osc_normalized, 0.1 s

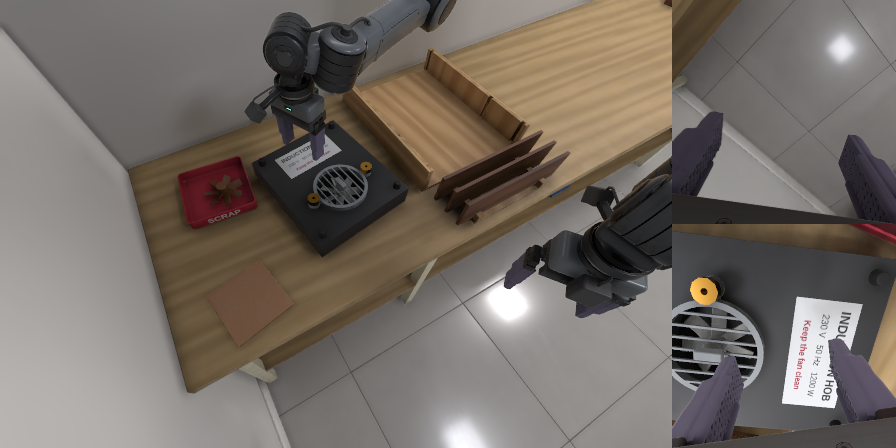R 355 -460 148, 0 0 -100, -17 -98 0, 70. L 483 35 162, 0 0 -100, 0 100 0, 94. Base. Camera 764 -181 628, -46 -23 -85, -43 90 -1

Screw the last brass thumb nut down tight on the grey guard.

done
